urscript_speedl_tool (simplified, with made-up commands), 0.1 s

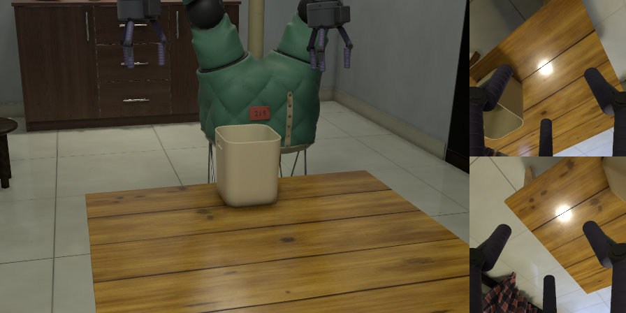R -202 223 1287, 3 99 -11, 97 0 26, 79. L 220 243 1385, 9 99 -11, 99 -8 13, 79. Camera 1078, 0 32 95, 100 -1 0

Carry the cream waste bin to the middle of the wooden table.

right: speedl(in_tool([-0.024, 0.092, 0.065, -0.04, -0.41, 0.00]), a=5)
right: rq_move(66)
left: speedl(in_tool([-0.026, -0.093, 0.035, -0.24, -0.45, 0.49]), a=5)
left: rq_move(67)
